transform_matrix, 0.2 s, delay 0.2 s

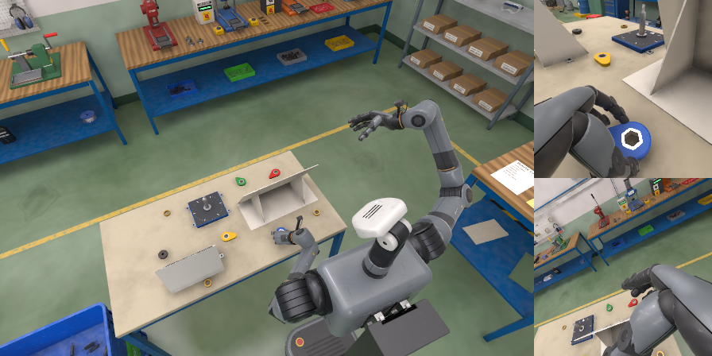R 520 -237 639, 13 84 -52, 92 -29 -24, 96, tips 17 -13 122, 29 106 124, 6 107 125, -18 107 121. L 543 62 20, 49 -24 -84, -30 -95 9, 29, tips 14 -16 123, 26 -78 125, 6 -45 64, -13 -42 57. Base. Camera -160 370 1415, 60 -21 -77, -37 -93 -4
right matrix: 0.357 0.925 0.134 0.520 0.448 -0.295 0.844 -0.237 0.820 -0.241 -0.519 0.639; gripper: 0.096; thumb: 0.017 -0.013 0.122; index: 0.029 0.106 0.124; middle: 0.006 0.107 0.125; ring: -0.018 0.107 0.121
left matrix: 0.821 -0.297 0.487 0.543 -0.204 -0.950 -0.236 0.062 0.533 0.094 -0.841 0.020; gripper: 0.029; thumb: 0.014 -0.016 0.123; index: 0.026 -0.078 0.125; middle: 0.006 -0.045 0.064; ring: -0.013 -0.042 0.057
base: 0.000 0.000 0.000

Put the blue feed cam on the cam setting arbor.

right matrix: 0.356 0.925 0.135 0.519 0.448 -0.295 0.844 -0.237 0.820 -0.240 -0.519 0.640
left matrix: 0.820 -0.298 0.488 0.542 -0.205 -0.950 -0.236 0.062 0.534 0.093 -0.840 0.063; gripper: 0.014; thumb: 0.018 -0.035 0.120; index: 0.024 -0.058 0.121; ring: -0.013 -0.043 0.056
